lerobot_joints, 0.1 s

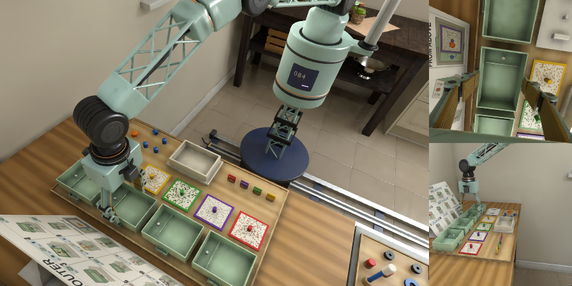R joints 16 75 45 0 60 74, 1057 -294 56, 0 0 -100, -100 0 0, 104. Torso joints 259. Base. Camera 1316 78 784, -63 -26 -73, -47 88 9
{"j1.pos": 15.9, "j2.pos": 75.0, "j3.pos": 45.2, "j4.pos": -0.2, "j5.pos": 59.8, "j6.pos": 74.1, "grip.pos": 59, "t1.pos": 259.2, "forward.pos": 0.0, "left.pos": 0.0, "turn_left.pos": 0.0}

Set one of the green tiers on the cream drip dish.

{"j1.pos": 15.9, "j2.pos": 75.0, "j3.pos": 45.2, "j4.pos": -0.2, "j5.pos": 59.9, "j6.pos": 74.2, "grip.pos": 55, "t1.pos": 259.2, "forward.pos": 0.0, "left.pos": 0.0, "turn_left.pos": 0.0}
